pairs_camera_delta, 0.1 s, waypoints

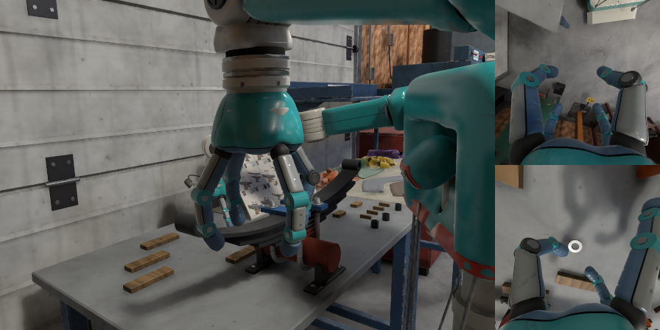R -87 160 1092, 3 98 17, 90 -10 42, 37, tips 0 -25 111, 96 0 108, 0 25 111, -96 0 109. L 12 59 359, 3 98 18, 87 -12 47, 77, tips 0 45 123, 45 0 123, 0 -45 123, -45 0 123. Base. Camera 381, -3 -98 -17

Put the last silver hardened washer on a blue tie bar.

R: position x=+0 y=+24 z=+1 rotation rx=-0.2 ry=+0.5 rz=-0.3 grip=+1 thumb thumb_x=+0 thumb_y=+0 thumb_z=+0 index index_x=+0 index_y=+0 index_z=+0 middle middle_x=+0 middle_y=+0 middle_z=+0 ring ring_x=+1 ring_y=+0 ring_z=+1 | L: position x=-1 y=+0 z=+0 rotation rx=-0.4 ry=+0.1 rz=+0.1 grip=+1 thumb thumb_x=+0 thumb_y=+0 thumb_z=+0 index index_x=+0 index_y=+0 index_z=+0 middle middle_x=+0 middle_y=+0 middle_z=+0 ring ring_x=+0 ring_y=+0 ring_z=+0 | base forward=+0 left=+0 turn_left=+0.1
